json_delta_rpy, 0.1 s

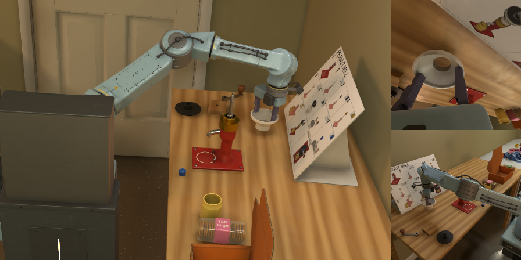R 290 -602 74, -1 0 -100, -75 -67 0, 63. Camera -1380 -253 1064, 84 -5 -53, -1 -100 7

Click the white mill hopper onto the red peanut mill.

{"arm": {"position": {"x": -3.3, "y": 2.3, "z": 22.7}, "rotation": {"roll": -0.1, "pitch": -0.1, "yaw": 1.0}, "grip": 0.92}}
